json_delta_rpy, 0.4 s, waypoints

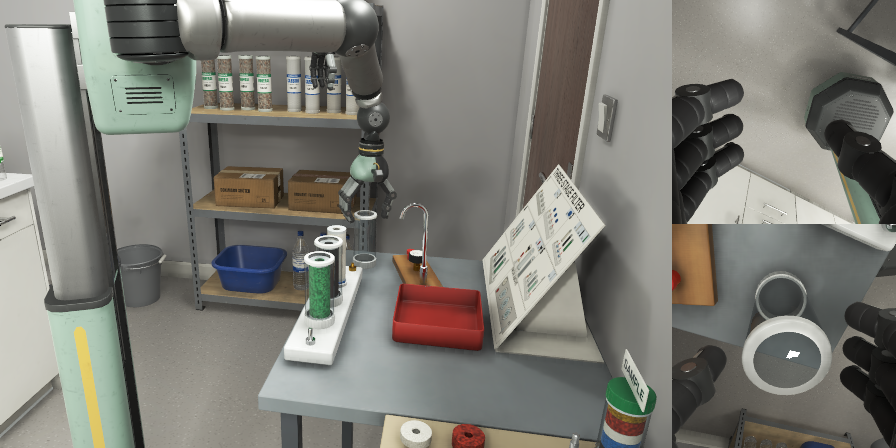R 519 104 988, -4 0 -100, -100 0 4, 74, tips 0 -47 145, 23 45 146, 0 45 147, -23 45 147. L 524 549 1253, 1 -1 -100, 11 -99 1, 52, tips 0 36 145, 23 -33 147, 0 -34 146, -23 -34 146. Base. Camera 125 -1115 1429, 24 91 -34, 97 -25 0

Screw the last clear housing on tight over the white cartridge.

{"right": {"grip": 0.36, "thumb": {"thumb_x": 0.0, "thumb_y": 15.5, "thumb_z": 0.6}, "index": {"index_x": 0.0, "index_y": -16.0, "index_z": 0.7}, "middle": {"middle_x": 0.0, "middle_y": -15.2, "middle_z": 0.0}, "ring": {"ring_x": 0.0, "ring_y": -15.2, "ring_z": 0.0}}, "left": {"position": {"x": 0.0, "y": -0.1, "z": 0.0}, "thumb": {"thumb_x": 0.0, "thumb_y": 0.5, "thumb_z": 0.0}, "index": {"index_x": 0.0, "index_y": -0.3, "index_z": 0.1}, "middle": {"middle_x": 0.0, "middle_y": -0.3, "middle_z": -0.2}, "ring": {"ring_x": 0.0, "ring_y": 0.2, "ring_z": 0.1}}, "base": {"forward": 0.1, "left": 0.0, "turn_left": 0.0}}
